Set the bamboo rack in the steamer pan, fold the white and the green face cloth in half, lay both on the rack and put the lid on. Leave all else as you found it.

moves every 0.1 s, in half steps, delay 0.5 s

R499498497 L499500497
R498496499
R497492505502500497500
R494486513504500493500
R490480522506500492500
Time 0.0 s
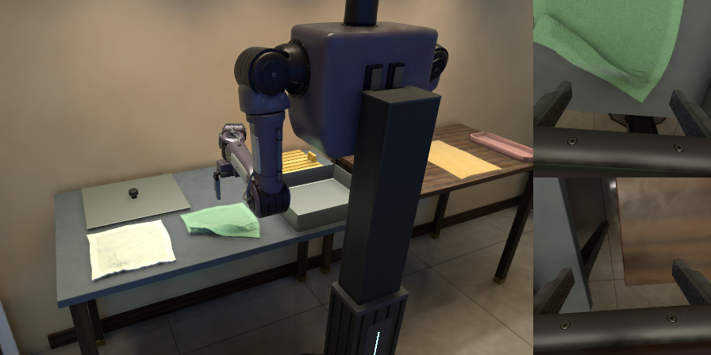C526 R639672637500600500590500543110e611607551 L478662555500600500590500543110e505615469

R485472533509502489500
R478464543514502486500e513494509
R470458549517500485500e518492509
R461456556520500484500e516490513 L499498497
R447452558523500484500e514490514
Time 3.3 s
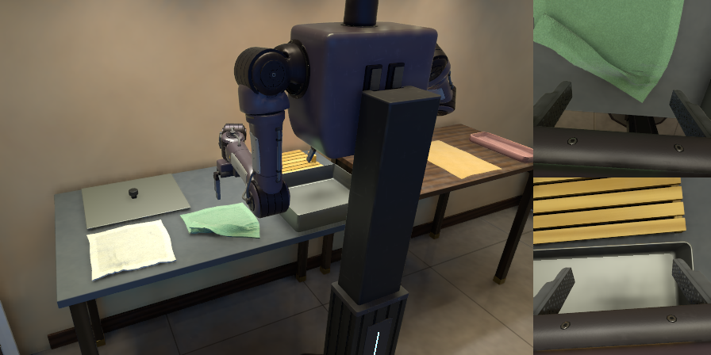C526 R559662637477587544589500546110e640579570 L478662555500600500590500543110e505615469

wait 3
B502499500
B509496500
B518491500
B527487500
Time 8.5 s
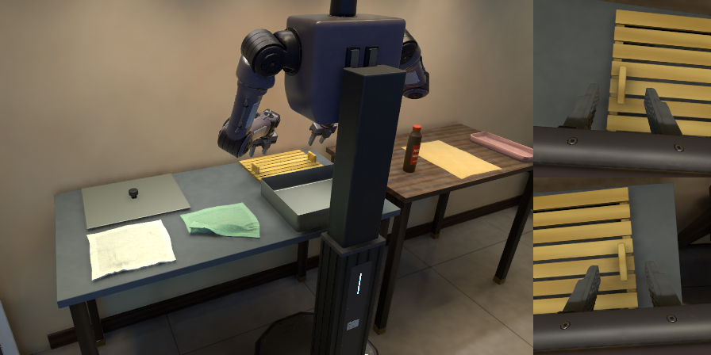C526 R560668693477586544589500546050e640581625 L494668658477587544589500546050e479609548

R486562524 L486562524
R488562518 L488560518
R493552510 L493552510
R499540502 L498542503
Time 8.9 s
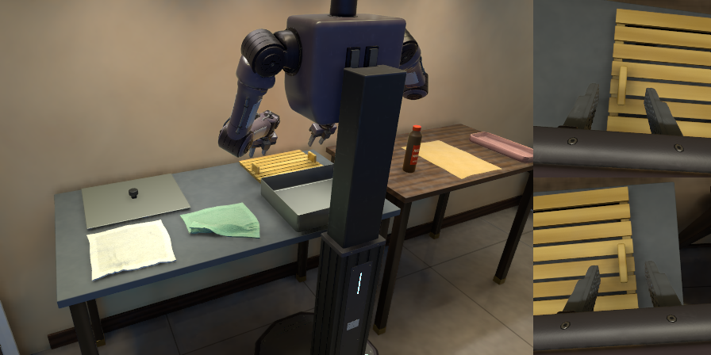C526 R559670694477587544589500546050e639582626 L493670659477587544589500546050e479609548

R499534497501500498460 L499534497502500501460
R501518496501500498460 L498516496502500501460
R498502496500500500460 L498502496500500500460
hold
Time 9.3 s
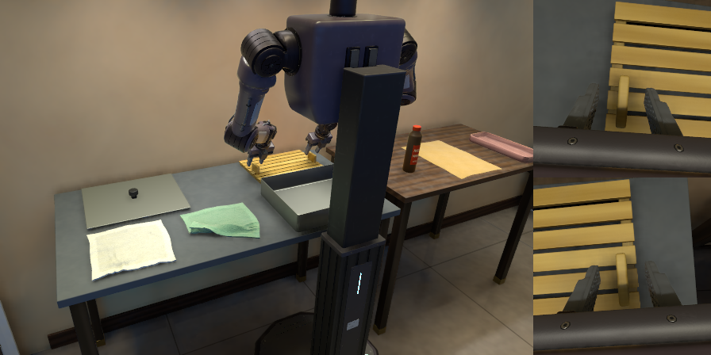C526 R557685700477587544589500546050e628589626 L491685665477587544589500546050e484607556

R498498499500500500460 L499500497
L499500497500500500464
hold
hold
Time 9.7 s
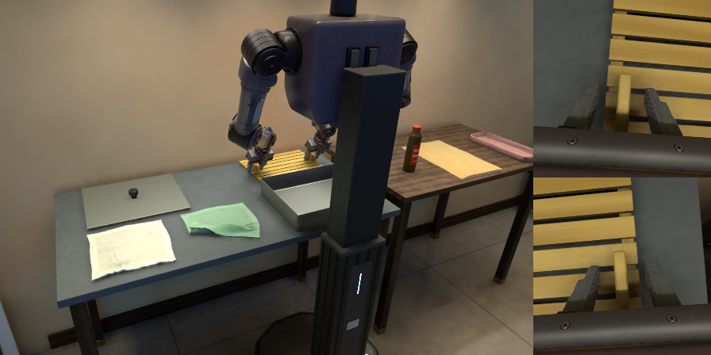C526 R557690699477587544589500546041e625591626 L491690665477586545589500546050e486607558

hold
hold
R501480498 L497480498
R501460498e516482508 L497460498
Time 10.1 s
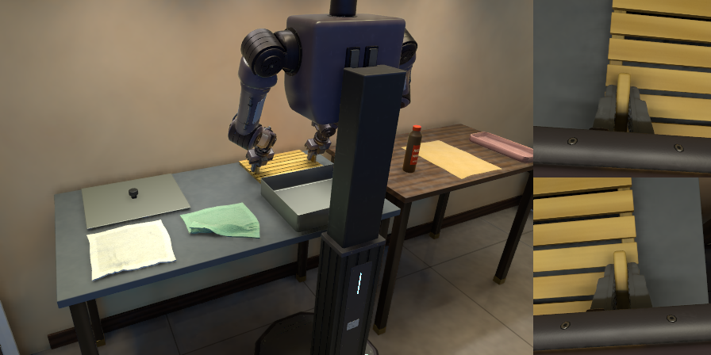C526 R557690699477587544589500546012e624591626 L491690665477587544589500546012e486607558

R501432498e527472513 L498434499
R502414497 L499416494
R505404489 L502406487
R508408477 L507410476
R519434450 L516436451e475504462
R531462425 L527464424e469506448
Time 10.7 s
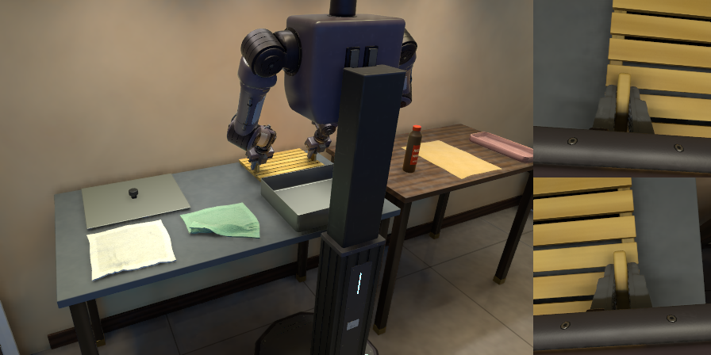C526 R557687699477587544589500546012e627589627 L491687665477587544589500546012e485607557

R536482409 L531482410
R537490405500502500500 L533492407500502500500
R538496403 L533498407
R539498406 L533500407
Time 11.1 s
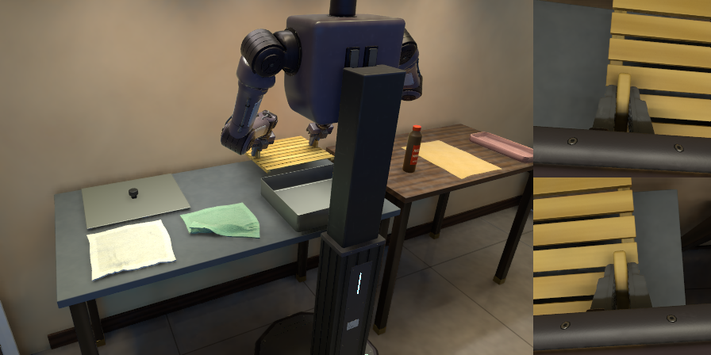C526 R558667696477587544589500546012e639581626 L492667661477587544589500546012e479609548

R538500407e540460479 L533500407
R537498405500500500500e537458481 L533498407
R537498405e532460481 L535498408502502501500
R538498403 L536498406
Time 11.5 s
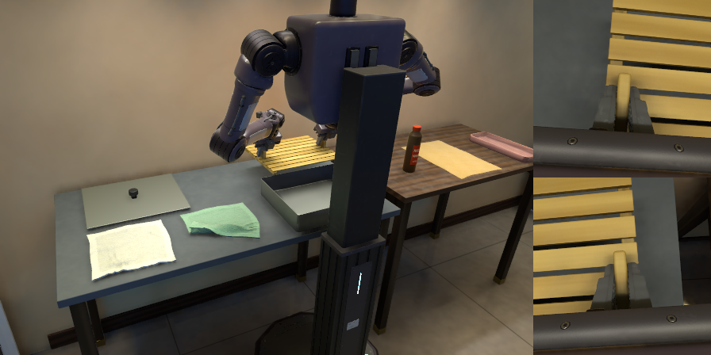C526 R566664676478587545589500545012e652574619 L500664642478587545589500545012e471609535

R538498403500502500500 L536498406
R536500402 L535498408500502500500
R536500406 L534500410
R533496414 L532498416
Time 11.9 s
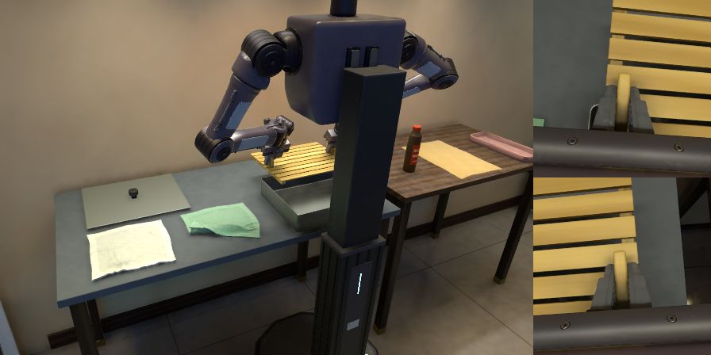C526 R574664656477586545589500545012e660566614 L508664623478587545589500545012e460603531

R525496433 L523496433
R517498453 L513498456
R508498477 L503498478
R501498491498500499500 L498498492502500501500
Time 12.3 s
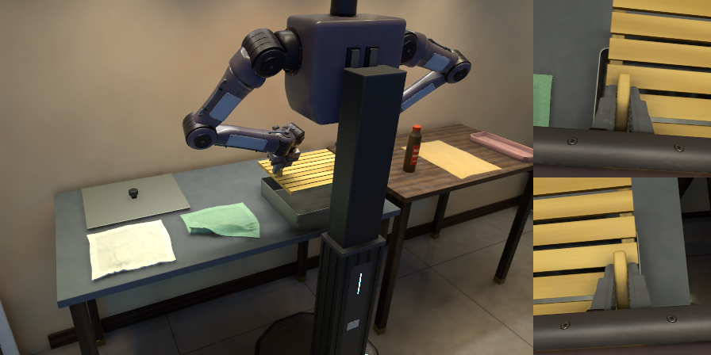C526 R581664638478586546590500544012e664561611 L515664605478587545590500544012e453597539

hold
hold
R501516498 L497516501
R501536498 L497538501
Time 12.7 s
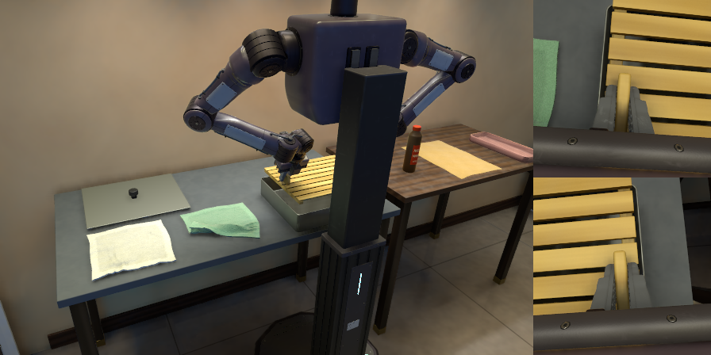C526 R587664623478586546590500544012e666561607 L521664590479587545590500543012e452590556

R500556500 L498558499
R500568500 L497568501
R500562500 L497562501
R500550500 L498550499e513520477
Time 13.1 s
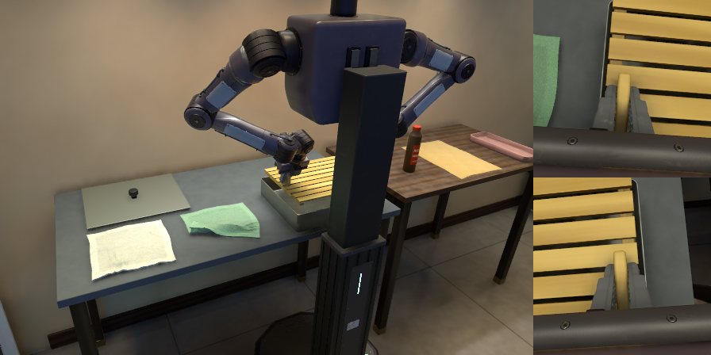C526 R587665622478586546590500544012e666562607 L520665590479587544590500543012e453591555

R500536500 L498538499e511512488
R502526501 L497528501e511510491
R500522500 L497524501e510508492
R500522500498500499510 L497522501502500501510
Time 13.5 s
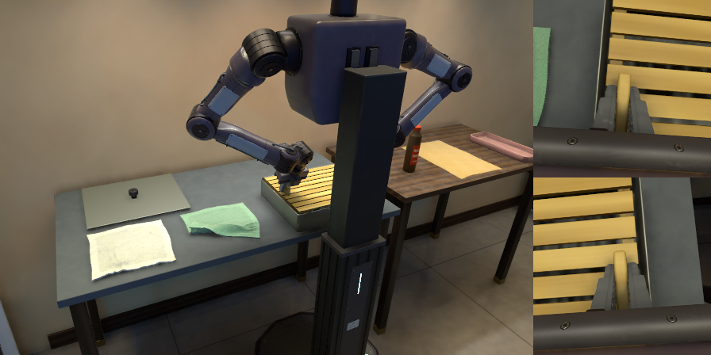C526 R587678623478586546590500544012e662572605 L520678590479587545590500543012e456598545

R498512499498500499508 L498512499502500501508
L500502500
R497498501
hold
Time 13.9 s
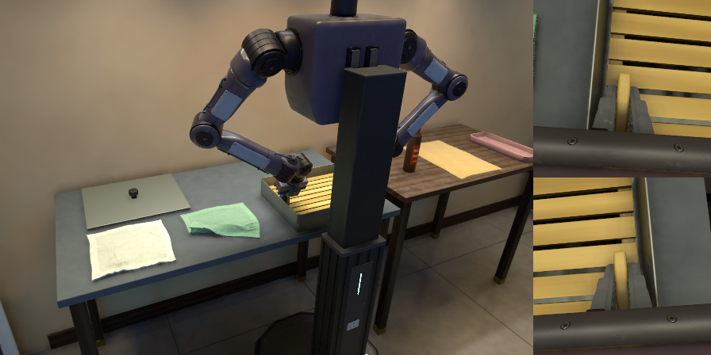C526 R587687623478586546590500544012e660577604 L520687590479587545590500543012e458600542

hold
hold
hold
L499498497
